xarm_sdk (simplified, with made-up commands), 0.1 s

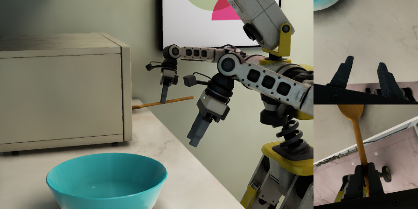R 319 -412 42, 27 30 -92, -15 -93 -35, 10. L 429 306 109, 44 -10 -89, -21 -98 0, 46. Camera 788 1365 465, -23 -94 -23, -97 24 -1
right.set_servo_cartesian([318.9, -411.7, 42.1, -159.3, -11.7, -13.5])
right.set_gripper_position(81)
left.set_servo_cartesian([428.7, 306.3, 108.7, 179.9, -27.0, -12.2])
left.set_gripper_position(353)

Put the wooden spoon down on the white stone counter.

right.set_servo_cartesian([316.3, -384.5, 48.2, -159.9, -12.1, -11.9])
right.set_gripper_position(0)
left.set_servo_cartesian([428.7, 306.4, 108.8, 179.9, -27.0, -12.2])
